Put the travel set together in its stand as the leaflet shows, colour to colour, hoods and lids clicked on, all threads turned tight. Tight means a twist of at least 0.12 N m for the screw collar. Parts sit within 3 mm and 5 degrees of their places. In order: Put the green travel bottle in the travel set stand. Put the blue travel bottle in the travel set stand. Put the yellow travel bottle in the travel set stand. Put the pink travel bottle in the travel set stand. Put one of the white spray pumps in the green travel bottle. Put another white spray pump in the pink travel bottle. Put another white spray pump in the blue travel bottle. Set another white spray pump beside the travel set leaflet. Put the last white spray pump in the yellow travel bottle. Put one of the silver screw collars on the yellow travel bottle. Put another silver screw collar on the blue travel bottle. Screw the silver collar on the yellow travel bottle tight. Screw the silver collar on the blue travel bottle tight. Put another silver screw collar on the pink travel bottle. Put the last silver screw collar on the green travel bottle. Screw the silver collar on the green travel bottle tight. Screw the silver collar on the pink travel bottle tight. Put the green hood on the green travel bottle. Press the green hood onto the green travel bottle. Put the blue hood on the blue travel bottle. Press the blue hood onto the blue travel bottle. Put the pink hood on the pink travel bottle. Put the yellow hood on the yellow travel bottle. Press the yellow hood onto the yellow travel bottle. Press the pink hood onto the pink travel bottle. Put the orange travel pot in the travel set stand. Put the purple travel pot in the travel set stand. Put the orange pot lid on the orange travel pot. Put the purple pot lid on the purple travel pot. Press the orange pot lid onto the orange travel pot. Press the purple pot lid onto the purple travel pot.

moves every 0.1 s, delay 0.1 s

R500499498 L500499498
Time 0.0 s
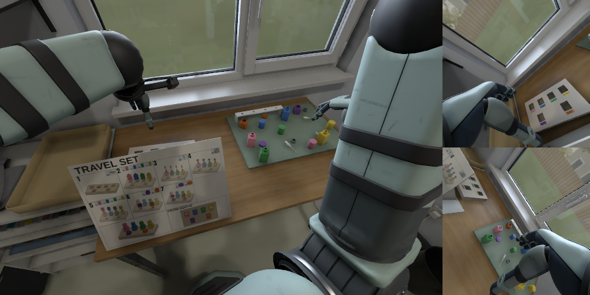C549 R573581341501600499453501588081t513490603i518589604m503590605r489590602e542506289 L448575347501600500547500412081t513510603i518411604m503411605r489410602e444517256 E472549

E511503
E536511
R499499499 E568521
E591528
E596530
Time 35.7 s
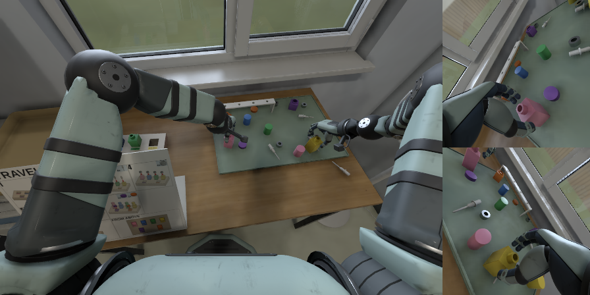C558 R591642348500600499457501590045t512510605i520567605m506567606r491534555e580540298 L507640354500600500471500404045t513490605i520433605m505433605r492467555e457543304 E500557

Rt500504500i500495500m500494500 Lt500496500i500505500m500505500
Rt500504500i500495500m500494500 Lt500496500i500505500m500505500
Rt500504500i500495500m500494500 Lt500496500i500505500m500505500
Rt500500499i500495500m500499500 Lt500496500i500505500m500505500
Ri500495500m500500499 Lt500499500i500501500m500501500
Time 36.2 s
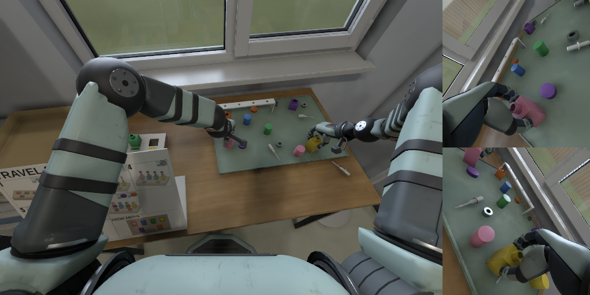C558 R591644349501600499457501590034t512514605i520561605m506560606r491534555e580540298 L507642354501600500471500404034t513486605i520439606m505439606r492467555e457544304 E500557

R499497499t500506499i499498499m500496498 L499498499t500490498i500504499m500503498r500500499
R499487499t501516498i499496499m499492498r500500498 L499489499t501482496i499507498m500507497r500500497
R498475499t502523496i499493498m499489497 L499478499t502477494i499510497m500510496
R493469499t502523495i499491498m499489497r500500497 L497471499t502479495
R484469500t502523494i499489497m500487495 L495468499501499500500t502478494i499512497m499512496r500500498
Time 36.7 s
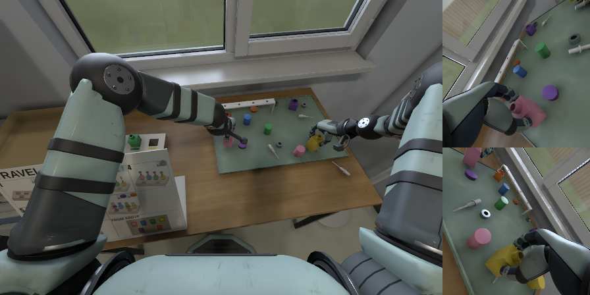C558 R591637349501600499457501590031t513516604i520559605m505559606r492534554e578534295 L507637354501600500471500404031t513483604i520440605m506440605r492467553e456539302 E500557

R467475504r500500498 L487466501500495500500m499511497r500500498
R452481507r500500498 L479464504500492500500r500500498
R442485509r500500498 L474464505500490500500
R440485509e456488499 L473465505500490500500r500500498
R442485508r500501498e456491497 L478470503500492500500
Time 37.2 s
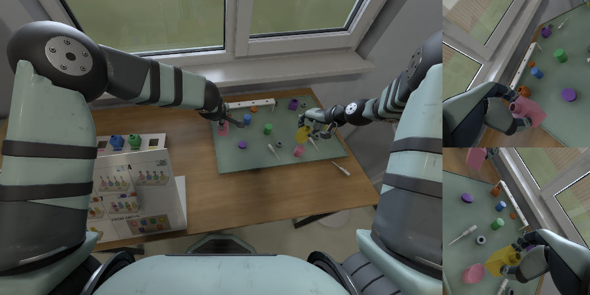C558 R573628351501600499457501590031t513516605i520559605m506559605r492534551e564526294 L500621356501600500480500402031t513483604i520440605m505440605r492467550e451529297 E500557

R446486507e460492495 L484478502500494501500
R456489505500500501500e469495495 L492488501r500499498
R468491504t501522494r500501498e478497497
R483495502e489500499
Re497501500
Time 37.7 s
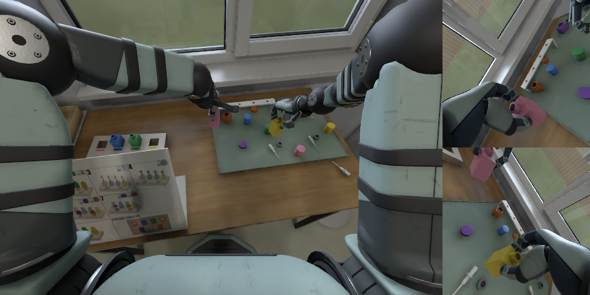C558 R548622355501600499457501590031t513516604i520559605m506559605r491535548e545521291 L493611358500600500489500401031t513483604i520440605m505440605r492466548e448524294 E500557

R499500499 Lr500499500
hold
hold
hold
R500499499 B500504502
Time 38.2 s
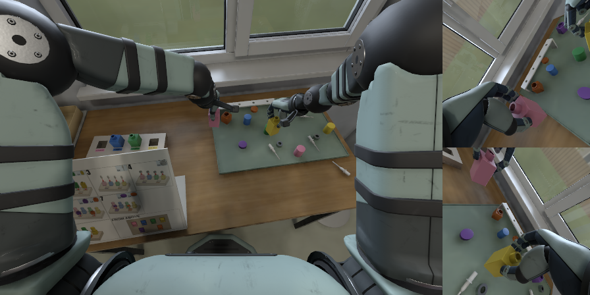C558 R547621355500600499457501590031t512516604i520559605m506559605r491536547e545521291 L493611358500600500489500401031t513483604i520440605m505440605r492465547e448523294 E500557

B499513506
B497527513
B496541519
B494552525
B493559528
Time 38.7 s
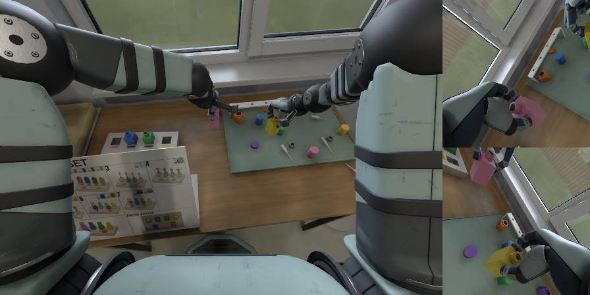C558 R546621355500600499457501590031t512516604i520559605m506559605r491536547e546521291 L492611358499600500489500401031t513483604i520440605m505440605r492465547e448523294 E500557

L498499498500500499500 B493562529
L502499498 B494561528
B494556527
B495547523
B496535517
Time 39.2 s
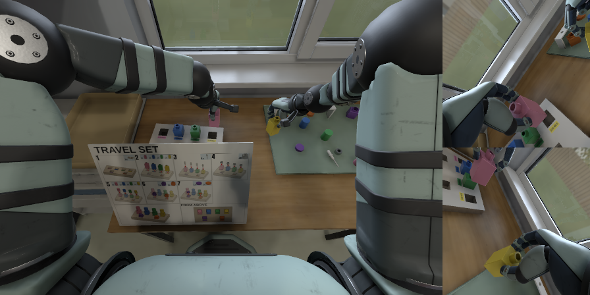C558 R548621355501600499457501590031t512516604i520559605m506559605r491536547e546521291 L494611358501600500489500401031t513483604i520440605m505440605r492465547e449523294 E500557

B498522510
hold
hold
hold
hold
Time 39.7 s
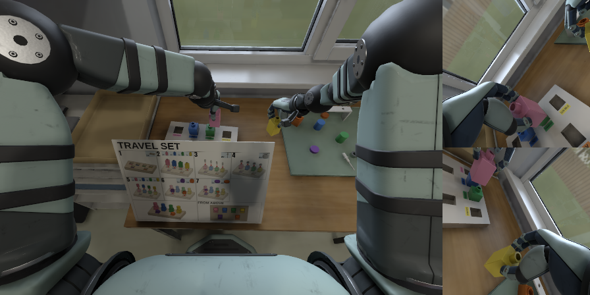C558 R547622355500600499457501590031t512516604i520559605m506559605r491536547e545521291 L493611358500600500489500401031t513483604i520440605m505440605r492465547e447524294 E500557

hold
hold
hold
hold
hold
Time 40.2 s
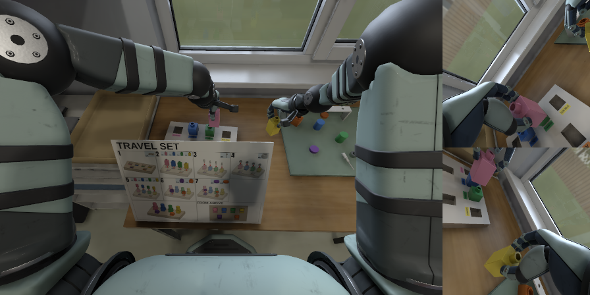C558 R547621355501600499457501590031t512516604i520559605m506559605r491536547e545521291 L493611358500600500489500401031t513483604i520440605m505440605r492465547e448523294 E500557

R487501501500491500500 L488499502
R473502503500482500500 L474499505
R461504504500475500500 L460500509
R455505505500471500500 L452502510
R453506506500469500500 L448508511499501500500
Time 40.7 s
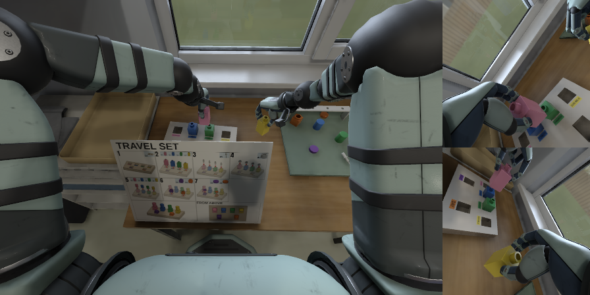C558 R535623357500600499434501575031t512516604i520559605m506559605r491536547e545524294 L481611361500600500489500401031t513483604i520440605m505440605r492465547e440523293 E500557

R454505506500468500500 L448515512
R455505506500468500500 L452525511
R455506506500469500500 L458532510500500501500
R457509505500470500500 L466535507
R463511505500473500500 L475532505
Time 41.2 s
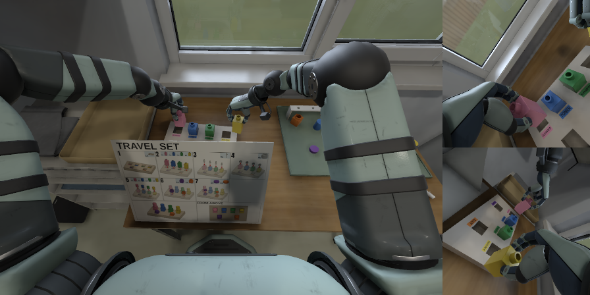C558 R509627360501600498403501522031t512516604i520559605m506559605r491536547e543541303 L455625367499600499488499401031t513483604i520440605m505440605r492465547e423532295 E500557

R478515503501484500500 L486528502
R492518500 L496522501
R499512498 L500512499
R501504498500500501500
L501499498
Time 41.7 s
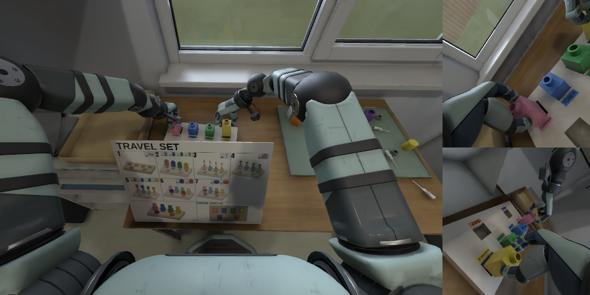C558 R503634361501600499400501508031t512516604i520559605m506559605r491536547e542551306 L451635368499600499488499401031t513483604i520440605m505440605r492465547e422538298 E500557

hold
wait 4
R502499498 L502499499
hold
R502499498 L502499499
hold
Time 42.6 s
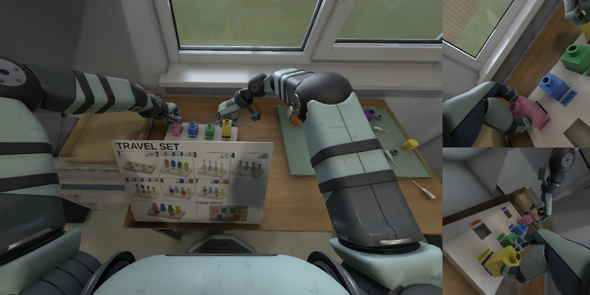C558 R503633361500600499400500508031t512516604i520559605m506559605r491536547e543551307 L452635368499600499488499401031t513483604i520440605m505440605r492465547e422538298 E500557

hold
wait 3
R499503497501501501500t502522494i499491498m499486494r500501500 L501500501501501500500
R498507495502503502500 L501501503
R499508496 L501503502501501499500
R500507498 L501505500
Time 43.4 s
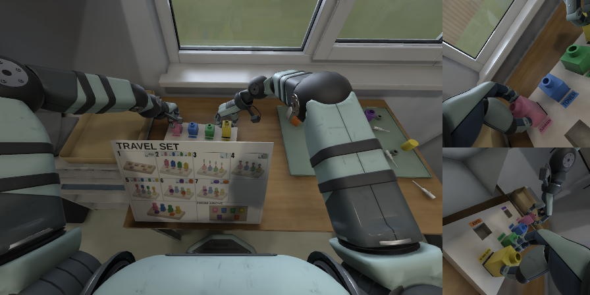C558 R503635361499600500400499510031t513515604i520559605m506558605r491536547e542551306 L452635369499600500487500401031t513483604i520440605m505440605r492465547e422539298 E500557

R501505499
hold
hold
hold
R501503498 L500504499e499507503
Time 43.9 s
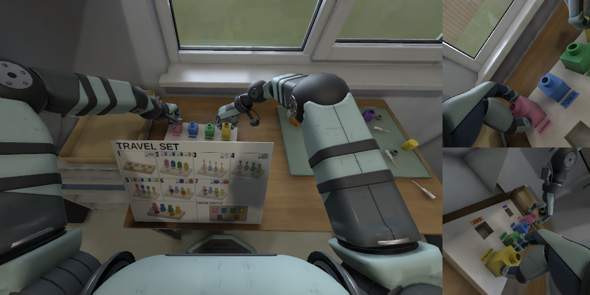C558 R503637361498600501401498511031t513515604i520559605m506558605r491536547e542552307 L452637369500600500487500401031t513483604i520440605m505440605r492465547e422540299 E500557

R501508498t501517497i499493499m499490497 L500509499t501484496i499509498m500509497r500499499e500511505
R500511499t500506499i500498499m500497499 L500511499t500494499i500503499m500503499r500499500e501511505
R500510499t500499500i500501500m500501500 L501509499t500501500i500499500m500499500r500501500e503509505
R501506498 L501505499r500501501e502506503
Ri500501500 Li500499500m500499500e501504502
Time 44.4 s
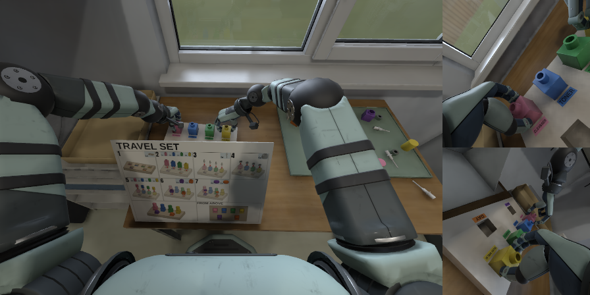C558 R503642360498600501401498511034t513513604i520560605m505559605r491536547e542555307 L452641369500600500487500401034t513485604i520439605m505439605r492465547e422543300 E500557

Rt500499500i500501500m500501500 Lt501500500i500499500m500499500
R500497499t500497500i500503500m500503500 L500497499t500502500i500497500m500497500
R500487499t500494500i500507500m500509500r500499502 L500485499t500506500i500493500m500493500r500501502
R502474498t500499500i500503500m500504500r500499504 L502471498t499498500i500502500m500502500r500501508
R509467495500504500500t500503500r500498505 L507460496499500495500t499494500i500505500m500505500
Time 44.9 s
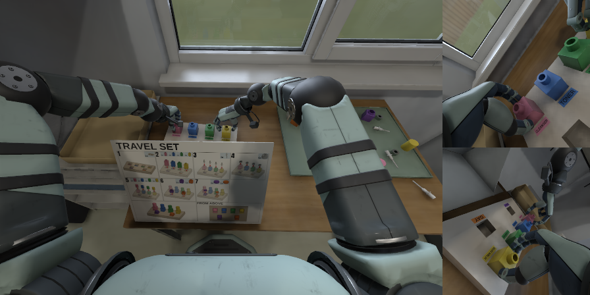C558 R503639360498600501401498511043t513510604i520565605m505565605r491536548e542554307 L452638369500600500487500401042t513489605i520434605m505434605r492465549e422542299 E500557

R519467491500508500500r500498505 L514456492498501488500t500494500i500505500m500505500
R534473487500515500500r500499504 L521454488497501479500t500494500i500505500m500506500
R547480484500521500500 L526456485496501474500t500495500i500504500m500504500
R552484484500523500500t500501500r500500502 L525464487496501477500
R550486485500521500500 L519474490497501483500t500493498i500503499m500504498r500500499
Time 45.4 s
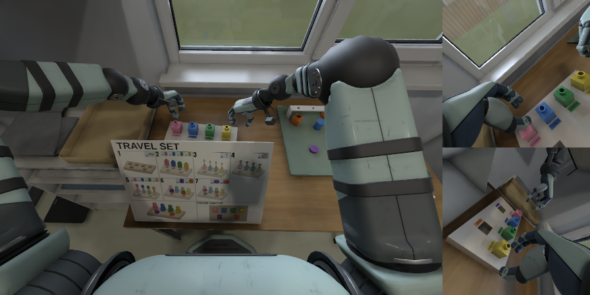C558 R519625356499600501406499535039t513513605i520564605m505565605r492534554e543535301 L463616364531595496486500401025t513480605i520442605m505443605r492466556e412533291 E500557

R541489487499517500500 L511486495499501490500t500499500i500501500m500501500r500501500
R530492490499512500500 Lm500499500
R515496495500507500500 Lt500502501
R505499498 Lm500499500
hold
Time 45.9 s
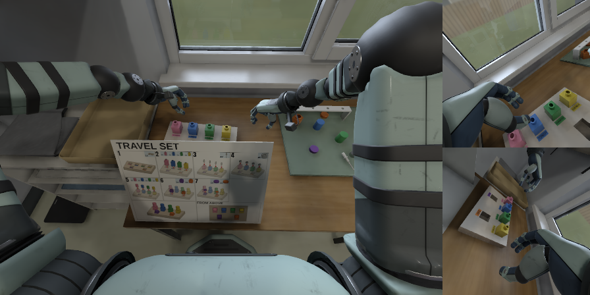C558 R535621351499600501417499555039t513514605i520564605m505565605r492534555e548525294 L467611363542591494484500401023t512478605i520444605m505443605r492467556e407534288 E500557

R500499499
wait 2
Li500498501m500501500
Lt500507501i499490502m499506497
Lt500519501i498482501m499518481
Lt500527499i495476499m500519467
Lt501523499i495479498m501512465
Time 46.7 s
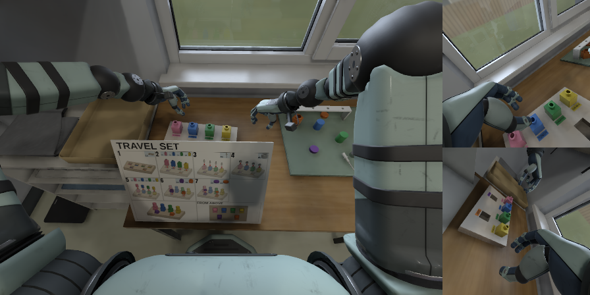C558 R535621351500600501417499555039t513514605i520564605m505565605r492534555e548525294 L466611363542591494484500401034t512490606i519430607m504457594r492467556e407534288 E500557

Lt500516497i495486497m501503477
Li497493498m500500489
hold
hold
Ri499501500m500499500 Lt500501500
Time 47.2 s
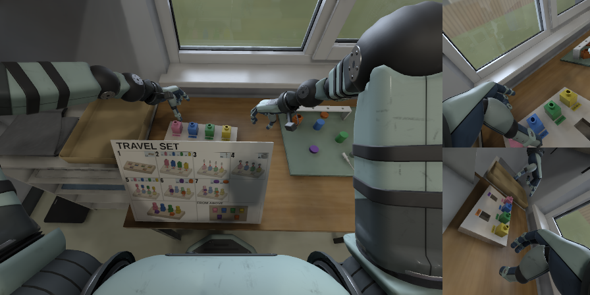C558 R534621351500600501417499555039t513514605i520564605m505565605r492534555e548525294 L466611363542591494484500401060t513510603i513411604m505463563r492467556e408534288 E500557

Rt500494501i498507502m499491496
Rt500486501i496516501m499478483
Rt500479499i496521499m500474466
Rt500482498i495517497m500483467
Rt500488498m501494476
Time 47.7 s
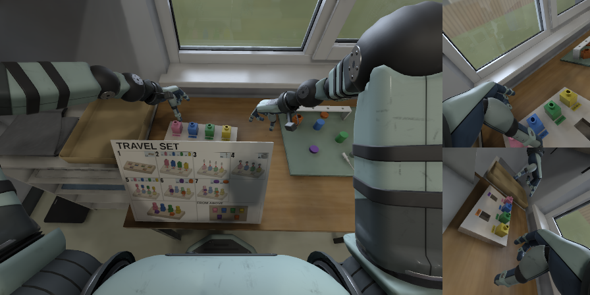C558 R535621351500600501417499555051t513498605i516583606m504540580r492534555e548525294 L466611363542591494484500401061t512511603i513411604m505464563r492467556e408534288 E500557

Ri497503499
Rm500499495
hold
B500498500
Rm500500499 B500492500
B500483501
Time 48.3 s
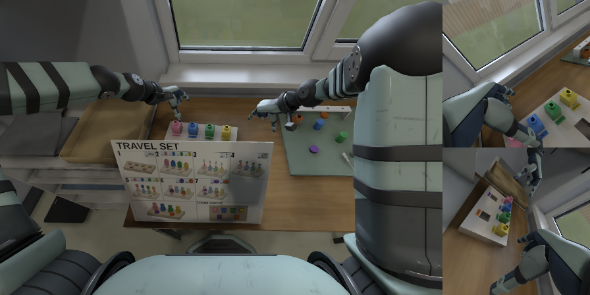C558 R535621351500600501417499555061t513489603i513589604m505537563r492534555e548525294 L467611363542591494484500401061t512511603i513411604m505464563r492467556e408534288 E500557

B500473501
B500463500
B501455500
B501448501
B501442501
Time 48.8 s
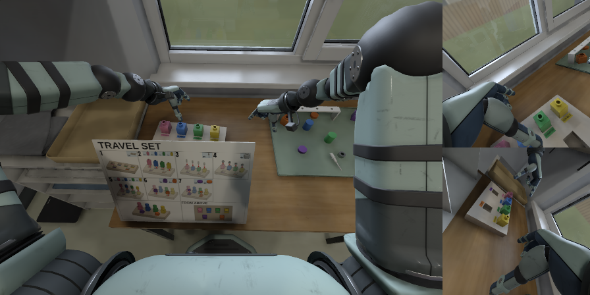C558 R535621351500600501417499555061t513489603i513589604m505537562r492534555e549525295 L467611363542591494484500401061t512511603i513411604m505464563r492467556e409534288 E500557

B500437501
L501499498 B500434501
B500431501
B501429501
B501428501
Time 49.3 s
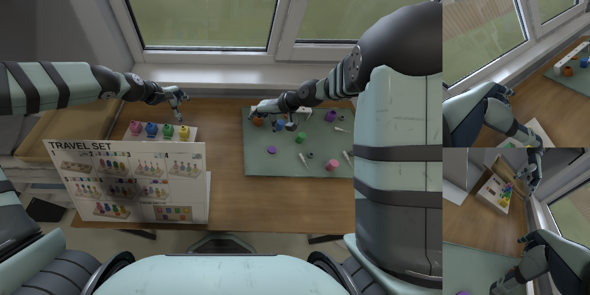C558 R535621351500600501417499555061t513489603i513589604m505537562r492534555e552525295 L467611363542591494484501401061t512511603i513411604m505464563r492467556e412534288 E500557

B501429501
B500432500
B500436501
B500441501
B501446501
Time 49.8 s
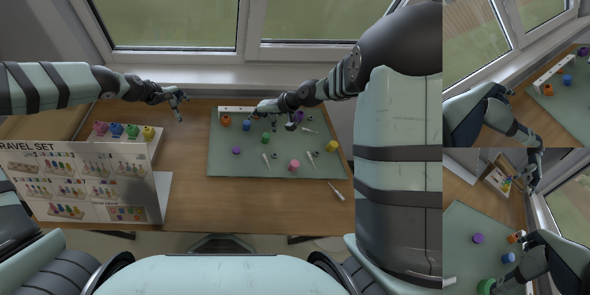C558 R534621351499600501417499555061t513489603i513589604m505537562r492534555e550525294 L466611362541591494484500401061t512511603i513411604m505464563r492467556e410534288 E500557

B500453500
B500461500
B500470501
B501479501
B500488500
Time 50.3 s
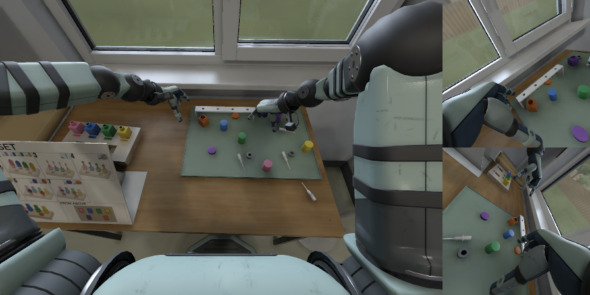C558 R534621351499600501417499555061t513489603i513589604m505537562r492534555e547525294 L466611362541591494484500401061t512511603i513411604m505464563r492467556e406534288 E500557

hold
hold
hold
hold
hold
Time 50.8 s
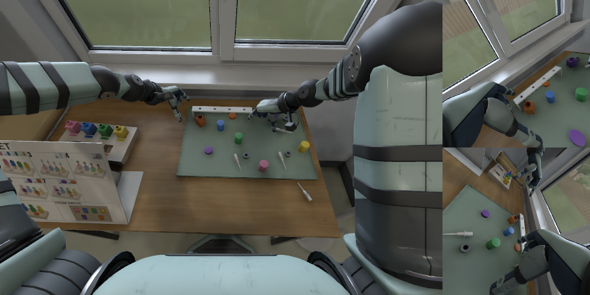C558 R535621351500600501417499555061t513489603i513589604m505537562r492534555e548525294 L467611363542591494484500401061t512511603i513411604m505464563r492467556e408534288 E500557

hold
hold
hold
R511505495500505500500t500506501i500499500
R523511491500510500500t500509501i500496501
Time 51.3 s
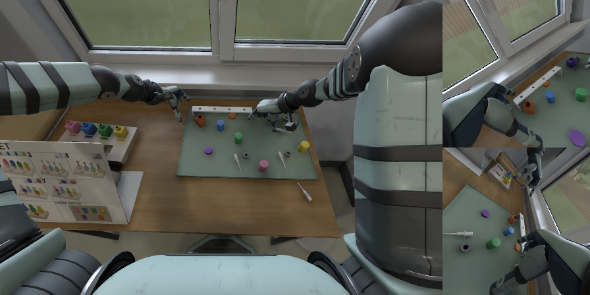C558 R534621351500600501417499555061t513489603i513589604m505537562r492534555e548525294 L467611362542591494484500401061t512511603i513411604m505464563r492467556e407534288 E500557

R535517487500515500500t500512501i500493501
R542521485500518500500t500511500i500491501
R547524484499520500500t500511500i500489501
R548524484499520501500t500511500i500489500
R542524485499518501500t500507500i500489500
